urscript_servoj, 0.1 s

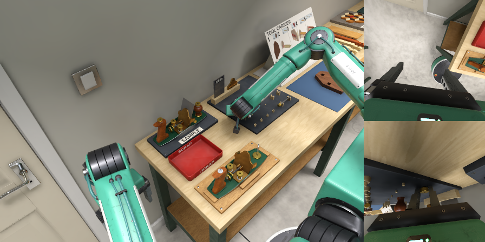R joints 114 18 -128 103 -108 84 -47, 642 -172 28, 45 -51 -73, 75 66 0, 23. L joints 161 73 -139 98 110 -108 20, 463 528 260, 0 0 -100, 0 -100 0, 110. Torso joints 508. Base. Camera 90 627 894, 56 -46 -69, -69 -72 -9
servoj([1.9905, 0.3191, -2.2307, 1.7987, -1.8837, 1.4712, -0.8229]) # right
rq_move(202) # right
servoj([2.8159, 1.2735, -2.4174, 1.7127, 1.9208, -1.8931, 0.3531]) # left
rq_move(0) # left
set_torso([0.508])
set_base([0.000, 0.000, 0.0000])

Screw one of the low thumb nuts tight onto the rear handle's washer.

servoj([1.9884, 0.3201, -2.2333, 1.7991, -1.8860, 1.4698, -0.8222]) # right
rq_move(172) # right
servoj([2.8154, 1.2726, -2.4172, 1.7120, 1.9213, -1.8930, 0.3530]) # left
set_base([0.000, 0.000, 0.0003])
